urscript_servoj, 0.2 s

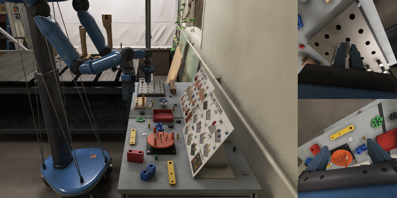R joints 1 28 87 0 -114 -1, 586 -228 257, 0 0 -100, 0 100 0, 94. L joints 22 17 75 0 -93 39, 510 384 108, 0 -1 -100, -87 50 0, 15. Torso joints 845. Base. Camera 1051 -1411 798, -26 87 -41, 96 28 0
servoj([0.0246, 0.4806, 1.5112, 0.0005, -1.9918, -0.0244]) # right
rq_move(0) # right
servoj([0.3762, 0.3027, 1.3165, 0.0069, -1.6225, 0.6737]) # left
rq_move(215) # left
set_torso([0.845])
set_base([0.000, 0.000, 0.0000])

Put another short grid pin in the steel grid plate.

servoj([0.0260, 0.4800, 1.5119, 0.0007, -1.9921, -0.0257]) # right
servoj([0.3852, 0.3101, 1.2925, 0.0029, -1.6042, 0.6822]) # left
rq_move(255) # left
set_base([0.000, 0.000, 0.0001])
